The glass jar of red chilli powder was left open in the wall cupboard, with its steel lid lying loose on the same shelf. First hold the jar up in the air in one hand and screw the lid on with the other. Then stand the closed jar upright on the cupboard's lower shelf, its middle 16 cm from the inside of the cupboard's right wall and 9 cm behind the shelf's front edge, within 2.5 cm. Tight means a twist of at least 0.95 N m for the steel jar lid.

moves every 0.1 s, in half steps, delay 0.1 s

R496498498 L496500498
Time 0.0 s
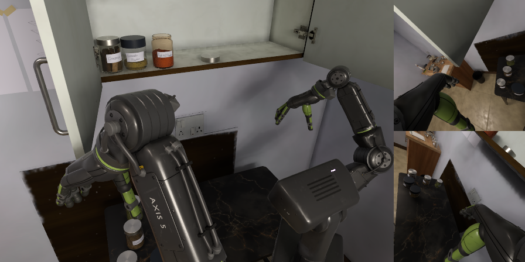C531 R589624466500600500408500538096t515488623i521606624m504606625r487607622l472604602e644634428 L460588332500600501592500461096t515512623i521394624m504394625r487393622l472396602e509602290

R496494498 L496496498
R496486498e500488500 L496488498e500488500
R496474498e502476501 L496476500e500474496
R496462498e502464501 L496464500e500462496
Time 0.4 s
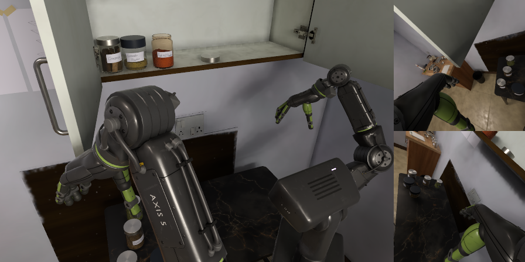C531 R589622466500600500408500538096t515488623i521606624m504606625r487607622l472604602e643633428 L460586332500600501592500461096t515512623i521394624m504394625r487393622l472396602e509601291

R496454500e498456499 L496454498e501458507
R497446501e494450499 L496446498e502456526
R498450499e497454501 L496452500e502458519
R496458498e500460500 L496460500e501460503
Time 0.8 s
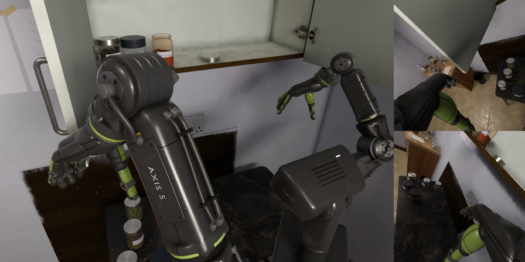C531 R589612466500600500408500539096t515488623i521606624m504606625r487607622l472604602e643623428 L460576332500600501592501461096t515512623i521394624m504394625r487393622l472396602e510592294

R496460498e500462500 L495460497e500460500
R496456498e500458500 L496458495e499460502
R496458498e500460500 L496462498e498460495
R496460498e502462501 L496462498e500460496
